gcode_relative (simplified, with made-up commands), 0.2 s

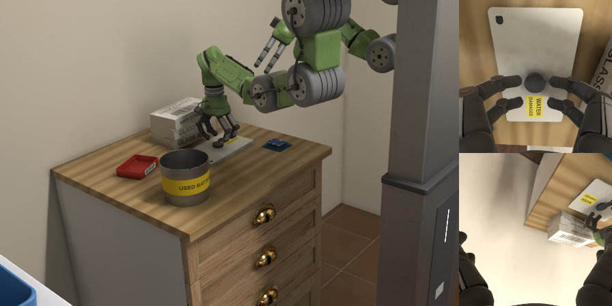R 531 -177 1129, 57 15 -81, -43 89 -13, 126, tips 18 -101 127, 18 101 129, -18 101 129, -18 -102 129. L 532 74 928, 0 0 -100, 100 6 0, 36, tips 18 26 130, 18 -26 130, -18 -26 131, -18 26 131. Base. Camera -632 1231 1628, 63 -65 -41, -74 -67 -6

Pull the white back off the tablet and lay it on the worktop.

T2 G91 G1 X-0.8 Y2.1 Z-8.8 A-0.1 B-0.4 C0.5 S36.0
